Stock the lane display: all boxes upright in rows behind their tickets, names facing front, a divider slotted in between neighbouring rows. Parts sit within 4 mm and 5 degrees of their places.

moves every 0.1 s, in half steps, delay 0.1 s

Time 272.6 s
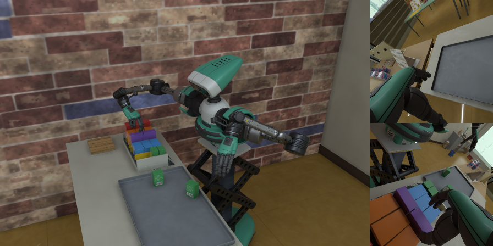C526 R428721688501600501579500439063t515508624i524586626m507586626r490540566l479539559e448686765 L540702564500600500548500588096t515512623i521394624m504394625r487393622l472396602e628691590

R540522375497450500500e446498379
R545526378497450500500e459496376
R550530382499450502500e469500366
R556532384499450502500e481506363
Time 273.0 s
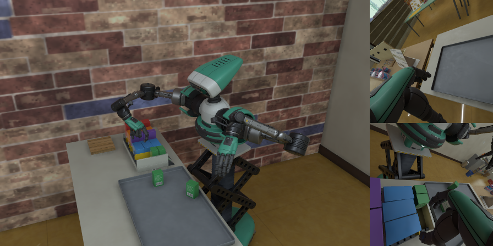C526 R435725666501600501595500467063t515508624i524586626m507586626r490540566l479539559e440686746 L540702564500600500548500588096t515512623i521394624m504394625r487393622l472396602e628691590

R559534386499450502500e496510364
R563532387497452500500e508510360
R566530390497452500500e522510361
R566532397499454502500e534510365
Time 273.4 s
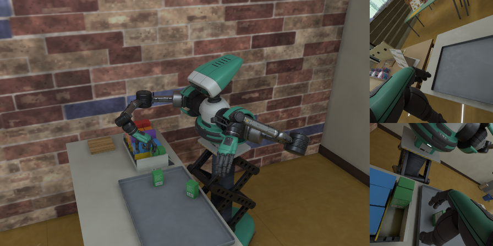C526 R448732639501600501600499506063t515508624i524586626m507586626r490540566l479539559e440688711 L540702564500600500548500588096t515512623i521394624m504394625r487393622l472396602e628691590

R564526406499456502500e546508377
R554522428499466502500e544508405
R539514452497476500500e534506438
R518508476
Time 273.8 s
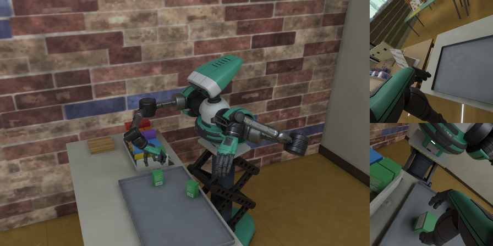C526 R460738622500600501594500533063t515508624i524586626m507586626r490540566l479539559e448689690 L540702563500600500548500588096t515512623i521394624m504394625r487393622l472396602e628691590

R506502492
hold
R499498502500500500500
hold
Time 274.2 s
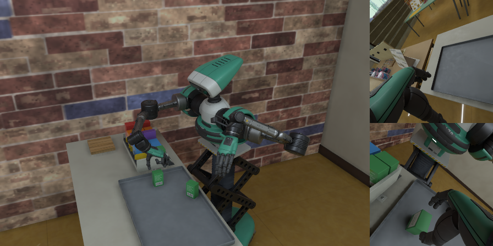C526 R462738620500600500593500536063t515508624i524586626m507586626r490540566l479539559e449690689 L540702564500600500548500588096t515512623i521394624m504394625r487393622l472396602e628691590

hold
R501520496500498500500
R502538491502498501500
R503548492
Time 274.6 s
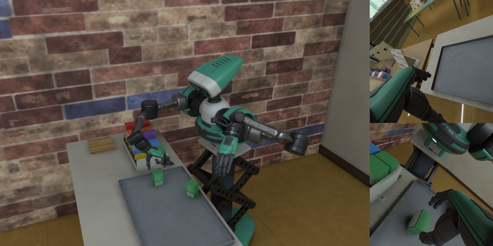C526 R462741619500600500593500537063t515508624i524586626m507586626r490540566l479539559e450692687 L540702564500600500548500588096t515512623i521394624m504394625r487393622l472396602e628691590

R501540496
R500524500
hold
hold
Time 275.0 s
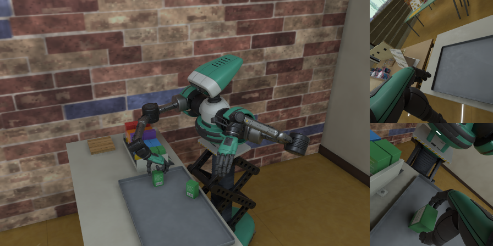C526 R462748619500600501593500537063t515508624i524586626m507586626r490540566l479539559e450694686 L540702564500600500548500588096t515512623i521394624m504394625r487393622l472396602e628691590

hold
Rt500503500i500499500m500497500
Rt500505500i500497500m500495500
Rt500505500m500495500
Rt500504500i500496500m500495500
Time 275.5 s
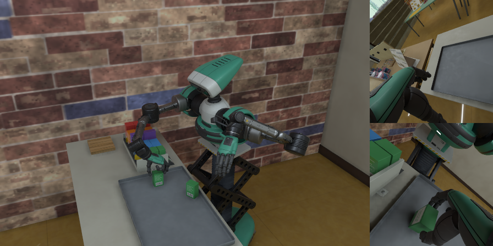C526 R462748619500600501593500537057t515511624i524584626m507582626r490540566l479539559e450694687 L540702564500600500548500588096t515512623i521394624m504394625r487393622l472396602e628691590

Rt500504500i500496500m500495500
Rt500504500i500496500m500494500
Rt500504500i500495500m500494500
Rt500499500i500495500m500500499
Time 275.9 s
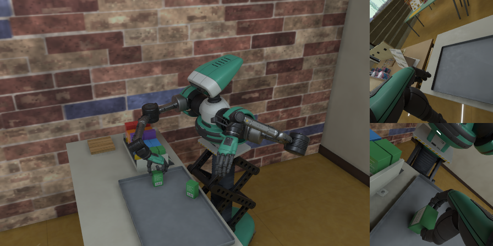C526 R462748619500600501593500537050t515514625i524580626m506578626r490540566l479539559e450694687 L540702564500600500548500588096t515512623i521394624m504394625r487393622l472396602e628691590

Ri500494500
Rt500505499i500498499m500496499
Rt501513499i500496499m500493499r500501498l500500498
Rt501519497i499494498m500491498r500500497l501500497
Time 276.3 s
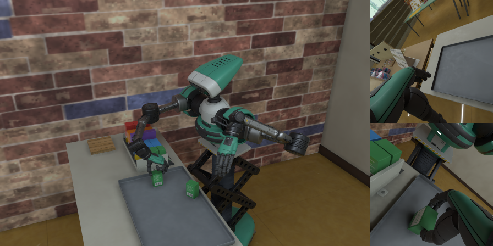C526 R462748619500600501593500537048t515513624i524576626m507576625r490540566l479539559e450694687 L540702564500600500548500588096t515512623i521394624m504394625r487393622l472396602e628691590

R499496502t501519497i499492499m499491498r500500497
R498480506500504500500t501519497m499490498r500500497l501501498
R495460514500514500500t501518497i499491499r500500497l501500498e482476527
R487446530500532500500l500500498
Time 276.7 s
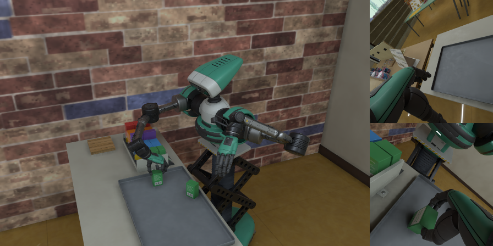C526 R462745619500600501594500535046t515515624i524576625m506576625r490540562l479540556e449692689 L540702564500600500548500588096t515512623i521394624m504394625r487393622l472396602e628691590

R477440550500552500500r500500497l500500498
R470434565498566499500
R468430571498572499500r500501497l500501498e458470634
R470428573498574499500e473464635
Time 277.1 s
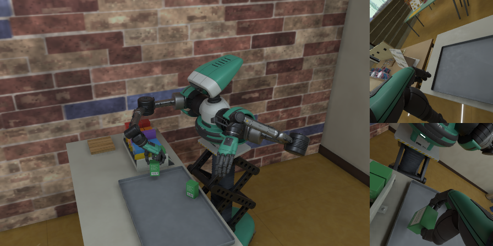C526 R457733630499600500600501499045t515515624i523576625m506575625r490540559l479540553e439687711 L540702564500600500548500588096t515512623i521394624m504394625r487393622l472396602e628691590

R470428570500574500500
R471432568501570498500r500501499l500501499
R470440565500566497500
R471460561498564499500
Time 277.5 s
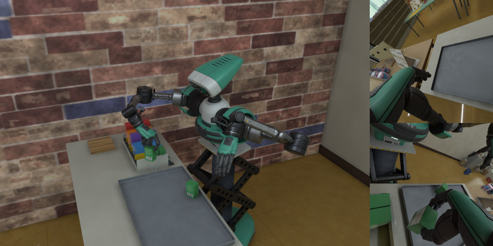C526 R452720642499600500590501455045t515515624i523576625m506575625r490541557l478541552e438682731 L540702564500600500548500588096t515512623i521394624m504394625r487393622l472396602e628691591

R471484561500564500500t500518497r499501499e523492605
R473504562501564498500e530500603
R474512561501560498500e535504597
R479512547500550500500
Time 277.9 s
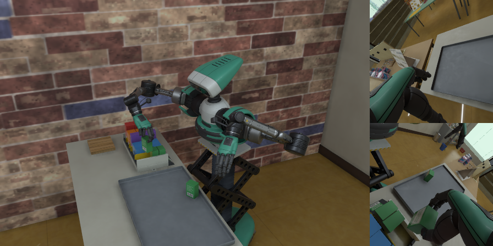C526 R445716656500600500556500417045t515515624i523576625m506575625r490542556l478542551e444681758 L540702564500600500548500588096t515512623i521394624m504394625r487393622l472396602e628691590

R485508534500536500500
R492504517500518500500
R498502506
hold
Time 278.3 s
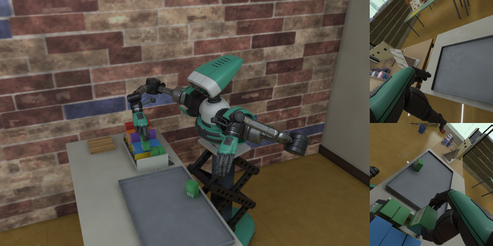C526 R443718662500600500537500407045t515515624i523576625m506575625r490542556l478542551e448682764 L540702564500600500548500588096t515512623i521394624m504394625r487393622l472396602e628691590

hold
hold
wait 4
R504508501499498502500
R507518500499496502500
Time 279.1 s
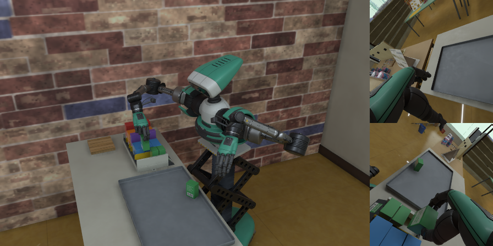C526 R443718662500600500538500407045t515515624i523576625m506575625r490542556l478542551e448683764 L540702564500600500548500588096t515512623i521394624m504394625r487393622l472396602e628691590

R506534502499496502500
R504546501
R504558501
R504560501502500501500
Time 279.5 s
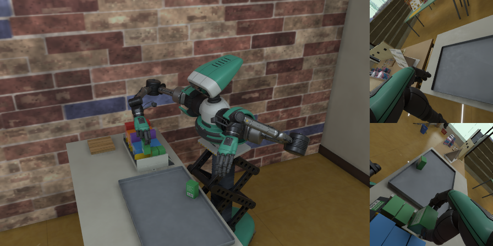C526 R444726662499600499539500408045t515515624i523576625m506575625r490542556l478542551e448684765 L540702564500600500548500588096t515512623i521394624m504394625r487393622l472396602e628691590

R506552499504500501500
R505540496506500502500
R506532495
R505528496503500502500i499492499m500490497r500501500e496498492
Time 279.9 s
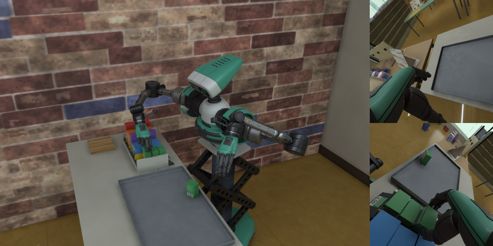C526 R444736662498600502539503408045t515515624i523576625m506575625r490542556l478542551e447687764 L540702564500600500548500588096t515512623i521394624m504394625r487393622l472396602e628691590

R504526498
R502524501
R503518502
hold
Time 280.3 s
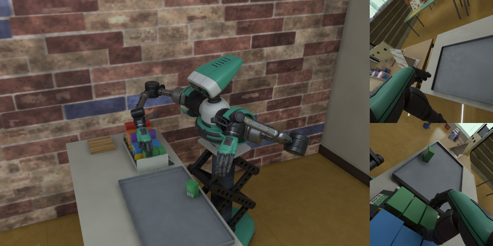C526 R445741662497600503539504408045t515515624i523576625m506575625r490543556l478542551e447688764 L540702564500600500548500588096t515512623i521394624m504394625r487393622l472396602e628691590

hold
hold
R500500500500500500500
hold
hold
hold
R500500500
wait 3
Rt501513498i500495499m500493498
Rt500504500i500498500m500498500
Rt500499500i500501500m500501500
Rt500499500i500501500m500501500
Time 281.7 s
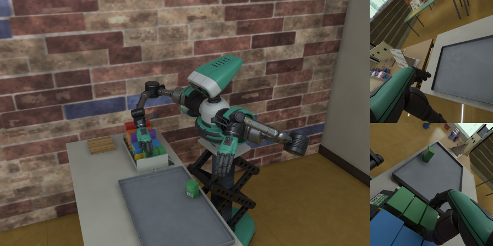C526 R445741662497600503539504408047t514514624i523576625m506576625r490543556l478542551e447688764 L540702564500600500548500588096t515512623i521394624m504394625r487393622l472396602e628691590

Rt500498500i500502500m500502500
hold
R499498502
R500490503t500498500
R500478503
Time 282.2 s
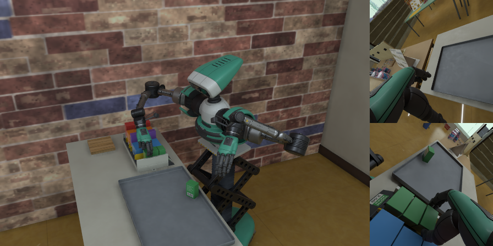C526 R445741662497600503539504408050t514513624i523579626m506578625r490543556l478542551e447688764 L540702564500600500548500588096t515512623i521394624m504394625r487393622l472396602e628691590

R502464501t500498500
R506458495500498500500
R521466476500494500500t500501500i500501500m500501500r500499504l500499503
R541482453501490498500t501502500
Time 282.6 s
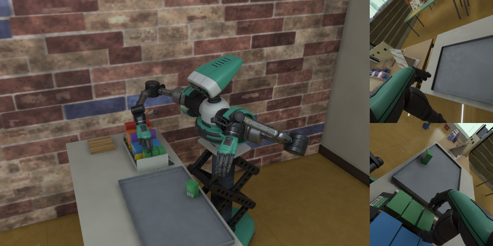C526 R446734661497600503540504408052t514512624i523579626m506578625r490543556l478542551e446686762 L540702564500600500548500588096t515512623i521394624m504394625r487393622l472396602e628691590

R563492430501486498500r500497504l501497504e469486429
R579496416498482499500r500499505l501498503e469482416
R587502408498480499500r500499505l501499503e471484400
R590506405498480499500r500501503e476490389
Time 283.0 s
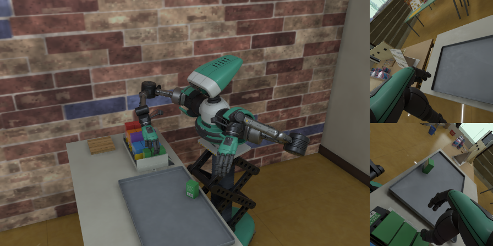C526 R459732647498600503550504413051t515513624i523579626m506579625r490540563l479539556e440683745 L540702564500600500548500588096t515512623i521394624m504394625r487393622l472396602e628692590

R590510405498478499500r500500502l500500502e484498382
R590512405497478498500e495498378
R590514405497480498500l500500502e505502378
R588514404497480498500r500500501e515506378
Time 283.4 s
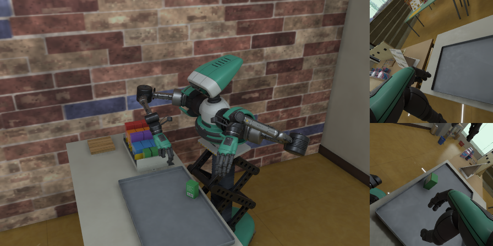C526 R477734627498600502562503422051t515513624i523579626m506579625r490540565l478539559e438682720 L540702564500600500548500588096t515512623i521394624m504394625r487393622l472396602e628691590

R588512404497478498500e526510377
R588512404497478498500e536514379
R585510409497480498500e543516390
R577510418496484499500
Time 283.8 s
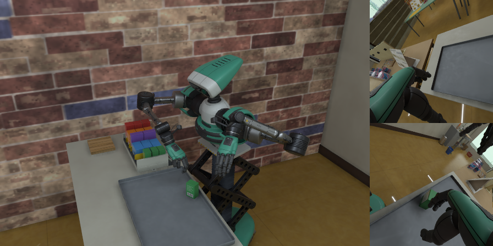C526 R493737610500600502572502431051t515513624i523579626m506579625r490540566l478539560e443684701 L540702564500600500548500588096t515512623i521394624m504394625r487393622l472396602e628691590

R561508436497488500500
R541506456497490500500
R518502476
hold
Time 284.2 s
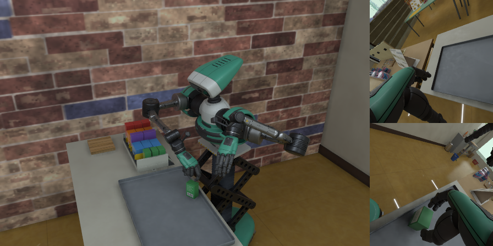C526 R506739596500600501579501438051t515513624i523579626m506579625r490540566l478539560e451687685 L540702564500600500548500588096t515512623i521394624m504394625r487393622l472396602e628691590

hold
hold
R498520499500500500500t500497500i500503500m500504500
R498540496t500494500i500506500m500507500
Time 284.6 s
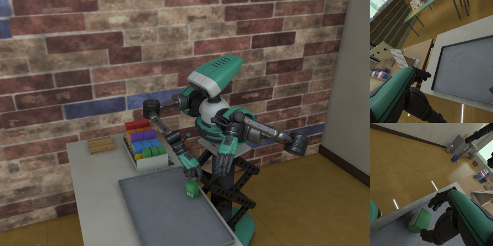C526 R507739595500600500579500439051t515513624i523579626m506579625r490540566l478539560e452687684 L540702564500600500548500588096t515512623i521394624m504394625r487393622l472396602e628691590

R498548496e502520497
R500540500t500497500m500503500e502514497
R502524501e501508498
R502510501
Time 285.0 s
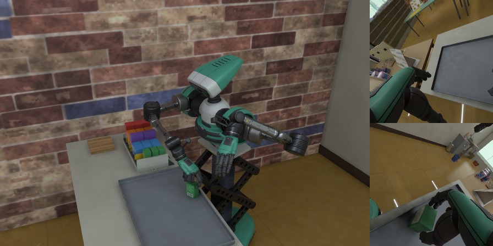C526 R506748595500600501579500439063t515508624i523585626m506586625r490540566l478539560e453691683 L540702564500600500548500588096t515512623i521394624m504394625r487393622l472396602e628691590

hold
hold
Rt500504500i500498500m500497500
Rt500506500i500495500m500495500
Rm500495500
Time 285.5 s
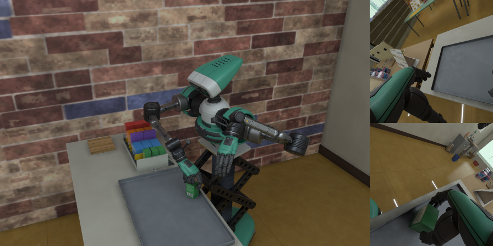C526 R506748595500600500579500439059t515510624i523584626m506584625r490540566l478539560e453691683 L540702564500600500548500588096t515512623i521394624m504394625r487393622l472396602e628691590

Rt500505500i500495500m500495500
Rt500504500i500495500m500495500
Rt500504500i500495500m500495500
Rt500499500i500499500m500499500
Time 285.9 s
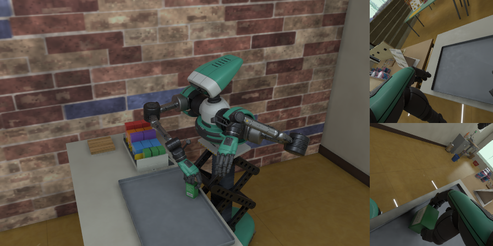C526 R506748595500600500579500439048t515514624i523578626m506578626r490540566l478539560e453691683 L540702564500600500548500588096t515512623i521394624m504394625r487393622l472396602e628691590

Rt500507499i500498499m500498499r500500499l501500499
Rt501514498i500495499m500495498r500500497l501500497
Rt501518497i499492499m500493498
R500496500m500492498r500500497l501500497
R498474503t501517497i499491499m500491498r500500497l501501497
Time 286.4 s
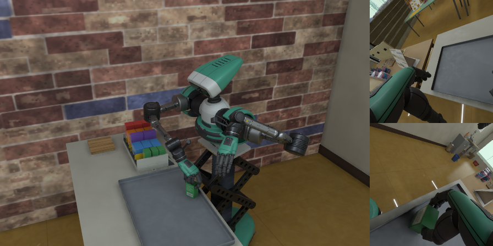C526 R506748595500600500579500439046t515517624i523577625m506578625r490540564l479539557e453691683 L540702564500600500548500588096t515512623i521394624m504394625r487393622l472396602e628691590

R490452510500502500500
R469444527500506500500i500491499r500500497l500500498
R447448547500512500500l500500498e462468559
R421452571500516500500r500501497l500500498e451466591
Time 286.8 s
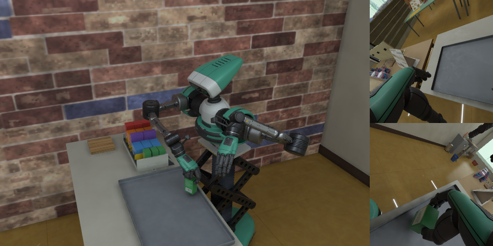C526 R503740598500600500577500437046t515517624i524577625m507577625r490540560l479539554e448686690 L540702563500600500548500588096t515512623i521394624m504394625r487393622l472396602e628691590

R404454583500520500500e451474608
R397454590501522498500r500501498l500501499e458478619
R397456590501522498500e468484621
R397454590501522498500e480484618
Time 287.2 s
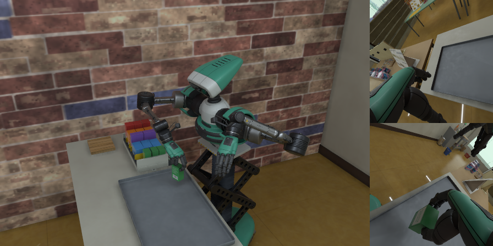C526 R484730615500600499568500426046t515517624i524577625m507577625r490541558l479540552e439681714 L540702564500600500548500588096t515512623i521394624m504394625r487393622l472396602e628691590

R397456590503520500500t502517497r500501499l500501499e490488616
R397454590503520500500
R397454590502522501500
R398458588502522501500r499501499
